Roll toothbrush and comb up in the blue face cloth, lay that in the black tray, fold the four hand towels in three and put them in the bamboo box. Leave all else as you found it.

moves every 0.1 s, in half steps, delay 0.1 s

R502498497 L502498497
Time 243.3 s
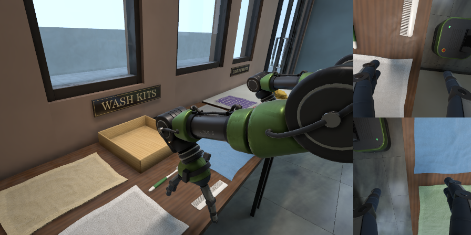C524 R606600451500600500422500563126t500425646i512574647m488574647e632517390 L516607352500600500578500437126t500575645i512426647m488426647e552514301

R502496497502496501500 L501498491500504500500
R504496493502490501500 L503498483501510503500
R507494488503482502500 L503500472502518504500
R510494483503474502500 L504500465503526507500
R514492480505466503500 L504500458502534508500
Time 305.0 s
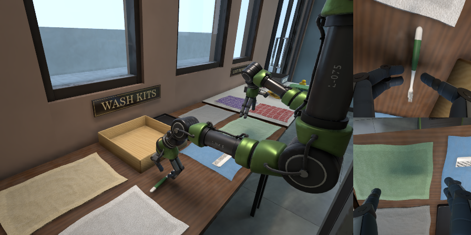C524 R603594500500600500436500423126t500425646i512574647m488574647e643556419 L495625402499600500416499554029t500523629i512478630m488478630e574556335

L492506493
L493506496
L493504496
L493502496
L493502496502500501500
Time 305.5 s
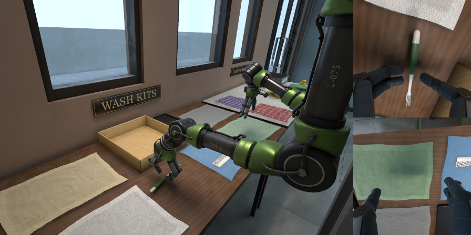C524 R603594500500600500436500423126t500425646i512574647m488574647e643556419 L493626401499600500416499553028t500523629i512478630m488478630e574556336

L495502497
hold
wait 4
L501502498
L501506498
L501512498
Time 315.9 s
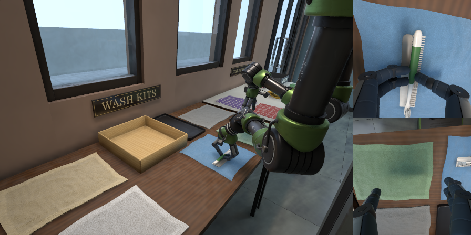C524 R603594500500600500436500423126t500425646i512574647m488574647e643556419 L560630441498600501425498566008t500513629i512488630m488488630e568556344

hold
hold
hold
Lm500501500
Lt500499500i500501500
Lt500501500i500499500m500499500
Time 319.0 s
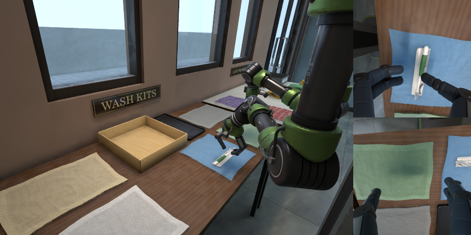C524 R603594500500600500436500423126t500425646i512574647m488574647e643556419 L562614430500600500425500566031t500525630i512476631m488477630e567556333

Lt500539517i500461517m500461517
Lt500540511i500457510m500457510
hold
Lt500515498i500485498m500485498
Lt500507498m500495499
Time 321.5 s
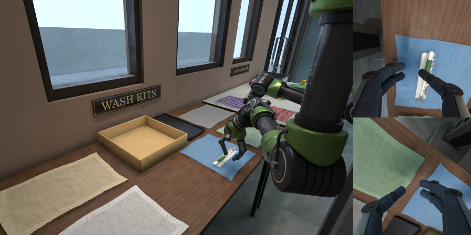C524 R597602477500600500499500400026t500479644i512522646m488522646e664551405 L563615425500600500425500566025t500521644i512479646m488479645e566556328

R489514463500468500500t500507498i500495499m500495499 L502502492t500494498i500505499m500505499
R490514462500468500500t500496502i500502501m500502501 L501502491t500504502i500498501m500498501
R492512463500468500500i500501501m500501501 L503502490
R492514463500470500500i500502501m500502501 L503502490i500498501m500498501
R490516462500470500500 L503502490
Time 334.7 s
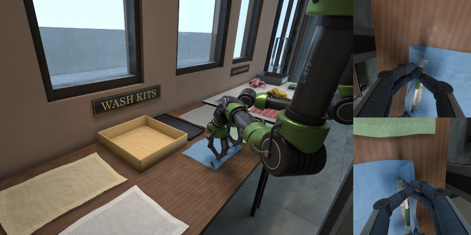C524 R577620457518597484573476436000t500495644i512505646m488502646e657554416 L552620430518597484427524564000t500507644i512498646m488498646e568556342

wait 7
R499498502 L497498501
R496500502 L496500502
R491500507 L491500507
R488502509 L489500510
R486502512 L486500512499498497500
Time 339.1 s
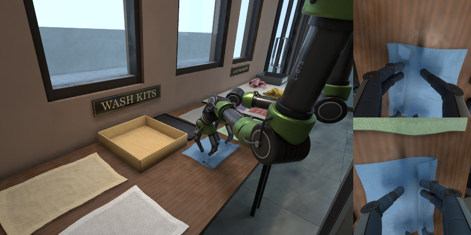C524 R564621469513599489574483435031t500475645i512524646m488524646e645556422 L539621442512599489426516565031t500525645i512476647m488476646e565556353

R483488513507500509500 L483488513507500509500
R482478515510500511500 L482478515510500511500
R482470515511500513500 L482470515511500513500
R484470516511500513500 L485470514511500513500
R489478510508500510500 L489478510
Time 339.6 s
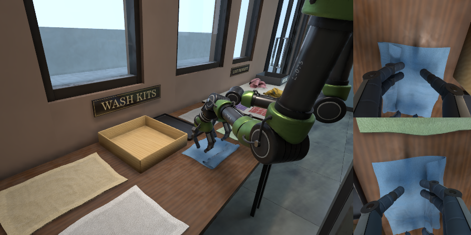C524 R560618472507600494575491434031t500475645i512524646m488524646e645556422 L535619445506600495425508566031t500525645i512476647m488476646e565556352

R495488504
L497496501502500501500
hold
hold
R509498493499502497500t500495500i500505500m500505500 L505498491498496499500t500504500i500496500m500496500
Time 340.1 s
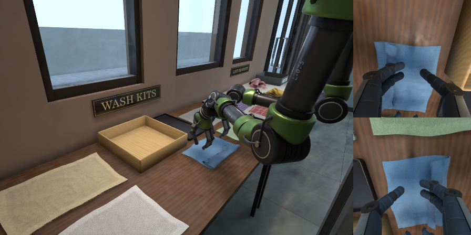C524 R558616474503600497575496434031t500475645i512524646m488524646e645556422 L534616447502600498425503566031t500525645i512476647m488476646e565556352

R518498490498506496500t500491500i500510500m500509500 L508498486497494498500t500509500i500491500m500491500
R525498485497510493500t500491500i500509500 L512496479493490496500t500509500i500491500
R531498483496514491500 L515496474492486493500
R535496481496516488500 L518496469491482492500m500497500
R538496479494518487500 L520496466489480491500
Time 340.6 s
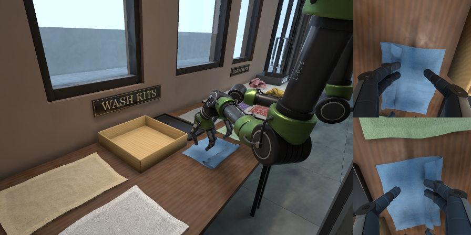C524 R563615472507600495570492430049t500466645i512533646m488532646e647556421 L536615443506600494421508560049t500534645i512468647m488468646e566556351

R542496476492518486500 L520496466487480490500
R543496474492520486500 L521496464487480490500
R545496475493520484500 L523496462487480490500
R543496474493520484500 L523496462487480490500
R543498474493520484500 L521496464487480490500
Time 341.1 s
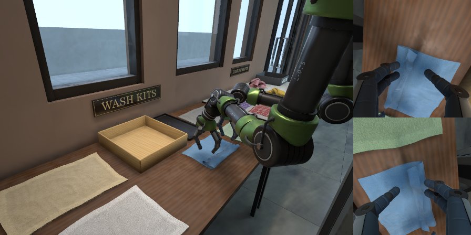C524 R571615467515598489559482422050t500466645i512533646m488533646e650556420 L540615436513598487414518548050t500534645i512467647m488467646e566556350

R539500477494518487500 L519498467487480490500
R535504481494514490500 L516502470491484492500
R530506485495510492500 L513506475494488494500
R523508488 L511508481
R518510490499504497500 L508510486
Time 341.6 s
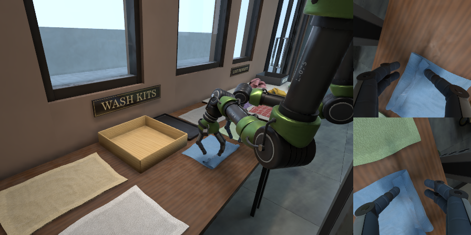C524 R580615462522596482547473416050t500466645i512533646m488533646e653555418 L544615429522596482410527534050t500534645i512467647m488467646e566556348

R511510493 L506510490
R509510493 L504510493
hold
R504502498
L501500498
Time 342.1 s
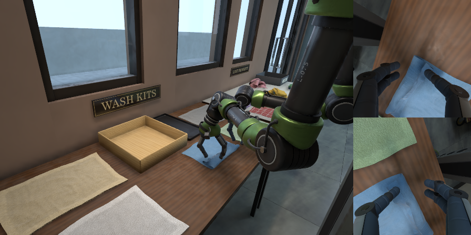C524 R582617461523595481545472415050t500466645i512533646m488533646e654555418 L545617427522596482410527533050t500534645i512467647m488467646e567556347

hold
hold
hold
hold
hold
hold
hold
hold
hold
hold
hold
hold
hold
hold
hold
R501500498
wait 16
R501502498 L501502498
R501504498 L501504498
R500508500 L501510498
R500512500 L501512498
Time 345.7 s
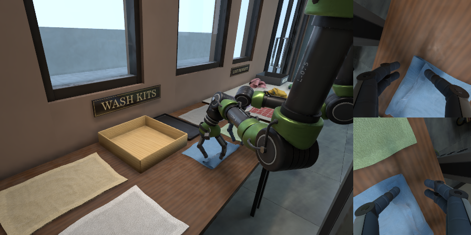C524 R582618461523595481545472415050t500466645i512533646m488533646e654555418 L545618427522596482410527533050t500534645i512467647m488467646e567556347

R500516500 L501516498498500499500
R501518498 L501516498
R501516498 L501518498
R501516498502500501500 L501518498
R501516498 L501518498
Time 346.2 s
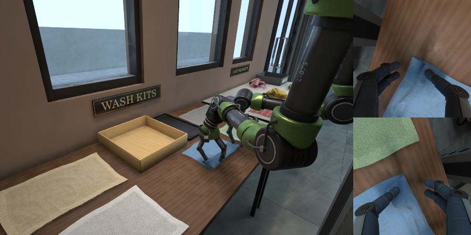C524 R582621461523595481545472415050t500466645i512533646m488533646e654555418 L545621427523595481410528533050t500534645i512467647m488467646e566556348

R500516500 L501516498
R500512500 L501512498
R500508500 L501508498
R501504498
hold
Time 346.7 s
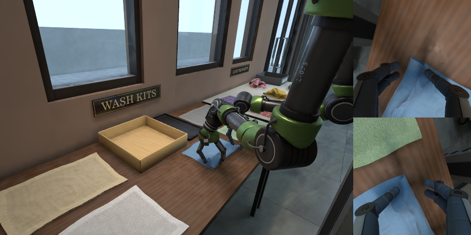C524 R582625462523596482546473415050t500466645i512533646m488533646e653555418 L545625427523595481410528533050t500534645i512467647m488467646e566556348

L501500498
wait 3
R501500498 L501500498
L501502498
hold
R503500499 L501502498
L501502498
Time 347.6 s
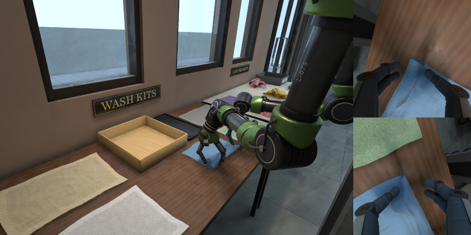C524 R582625462523596482546473415050t500466645i512533646m488533646e653555418 L545625427523596481410528533050t500534645i512467647m488467646e566556348

R501502498
L502502497
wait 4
Lt500501501
hold
hold
Lt500502500
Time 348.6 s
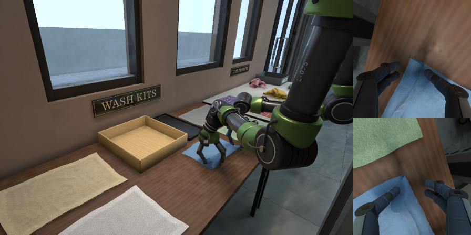C524 R582625462523596482546473415050t500466645i512533646m488533646e653555418 L545625427522596481410528533049t500534646i512467647m488467646e566556348

R504500498
R505500496 L506502494
R509500493 L508500491
R511498490 L510500487
R513498489 L513498487
R514496488 L513498487
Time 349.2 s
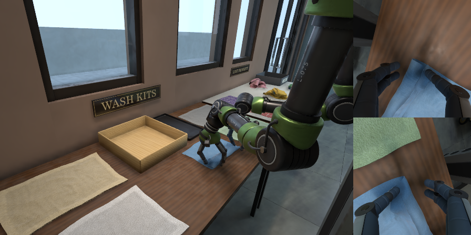C524 R583625461523596482546473415050t500466645i512533646m488533646e655555417 L546625426523596481410528533051t500535645i512467647m488467646e567556347

R514496488 L513498487
R514498488 L513500487
R513500489 L513500487t500499500
R513500489 L513500487
R511500490 L512502488
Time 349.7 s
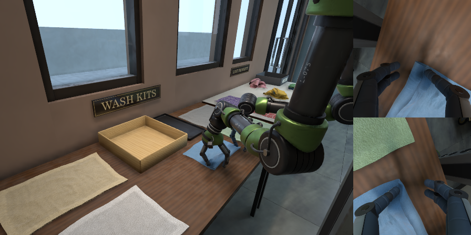C524 R586625458523596482546473415050t500466645i512533646m488533646e658554416 L549625423523596481410528533051t500535646i512467647m488467646e567556344

R510500492 L510502492
L506502494
hold
R501500498 L502500497t500499500
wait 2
R502500497 L502500497
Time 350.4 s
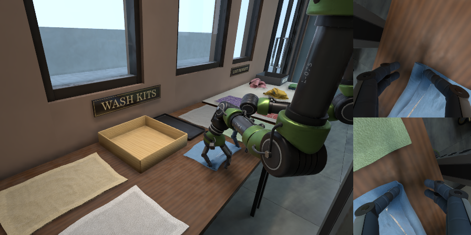C524 R587625457523596482546473415050t500466645i512533646m488533646e659553415 L550625422523596481410528533050t500534645i512467647m488467646e568556342

R505500496 L505500496
R506500494 L507500492
R507498492 L511500490
R510498492 L512500488
R511498490 L512500488
R511500490 L512500488
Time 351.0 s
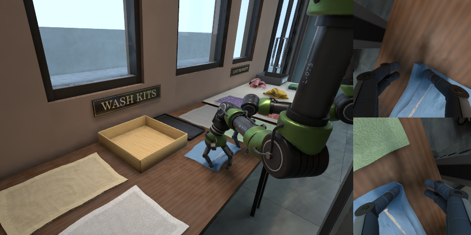C524 R589625456523596482546473415050t500466645i512533646m488533646e661553415 L552625421523596481410528533050t500534645i512467647m488467646e568556341

R511500490 L513500487
R511500490 L513500487
R510498492 L513500487t500501500
R510500492 L513500487
R510500492 L513500487
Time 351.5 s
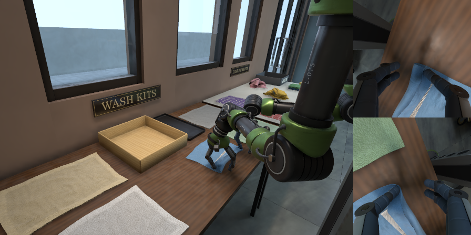C524 R591625454523596482546473415050t500466645i512533646m488533646e664552414 L554625418523596481410528533050t500534645i512467647m488467646e568556337

R511500490 L512500488
R510498492 L511500490
R509500493 L508500491
R506500494 L507500492
Lt500499501
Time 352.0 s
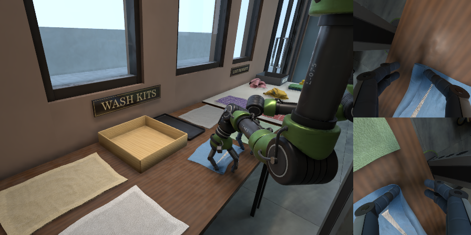C524 R593625453523596482546473415050t500466645i512533646m488533646e665552413 L556625416523596481410528533050t500535645i512467647m488467646e568556336

hold
hold
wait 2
R500494500 L501496498t500500499
R500490500 L501492498
R501484498 L501486498
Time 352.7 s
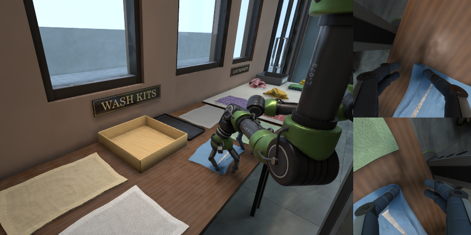C524 R593625453523596482546473415050t500466645i512533646m488533646e666552413 L557625416523596481410528533049t500534646i512467647m488467646e568556335

R501482498 L501480498
R501478498 L500478500
R501476498 L500476500
R499478497502498501500 L502478501502500501500
R495480497502496504500 L502480501502502504500
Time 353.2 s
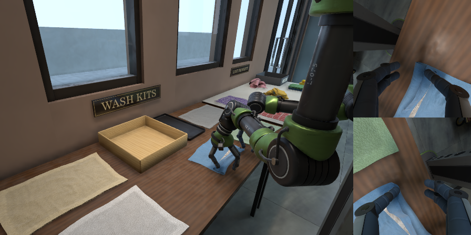C524 R593621453523596482546473415050t500466645i512533646m488533646e666551413 L557621416523596481410528533049t500534645i512467647m488467646e569556335

R491484495507492509500 L502484504508506510500
R488486493511488513500 L503488507512510514500
R485490491515484518500 L505490508515512518500
R483492490514484520500 L506494506515512518500
R481496489514484520500 L505494508515512518500
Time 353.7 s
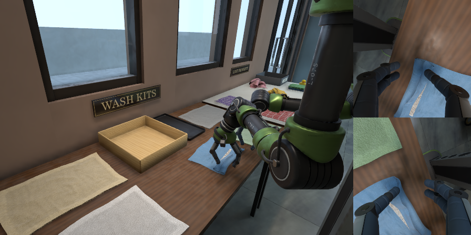C524 R590618452515598490554483418050t500466645i512533646m488533646e672549414 L557618417513598487410517540049t500534645i512467647m488467646e568556331

R480496490514484520500 L505496508517514519500
R481496489517484519500 L505496508517514519500
R481496489517484519500 L505496508517514519500
R483496490516484521500 L504496509517512519500
R482496491514484520500 L503496507515512518500
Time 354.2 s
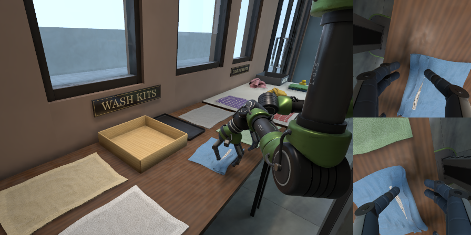C524 R586617450503600502564499423050t500466645i512533646m488533646e678547416 L558617419500600497413501549049t500534645i512467647m488467646e567555326

R482496491514484520500 L503496507515514518500
R480496490515484518500 L503496507516514516500
R483498490515484518500 L503498507516512516500
R485498491513486517500 L503498507514510515500
R488498493511488513500 L503498507511508513500
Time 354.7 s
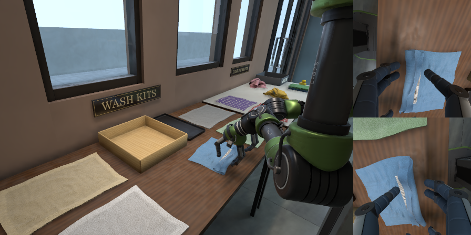C524 R581616448486598513572519434050t500466645i512533646m488533646e685544421 L558616422485598511420482557049t500534645i512467647m488467646e564554321

R490498494507492511500 L502498504508508510500
hold
R497498498501498503500 L500500500503502502500
hold
hold
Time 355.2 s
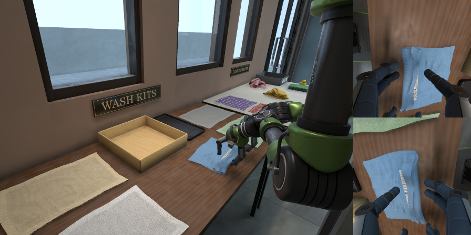C524 R579616448480597516574526438050t500466645i512533646m488533646e686543423 L558616422480597516423475559049t500534645i512467647m488467646e563554320

hold
hold
hold
R500500500
R499500502
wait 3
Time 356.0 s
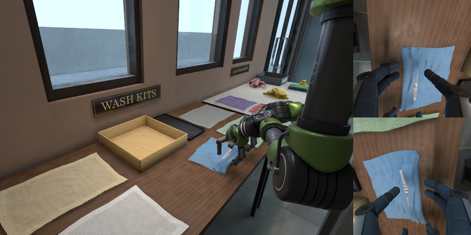C524 R579616448480597516574526438050t500466645i512533646m488533646e686543422 L558616423480597517423474559049t500534645i512467647m488467646e563554320

R503502511 L500502512
R503504523 L499502525
R505504531 L497504536
R504504533 L497504536
R506504534 L498504538
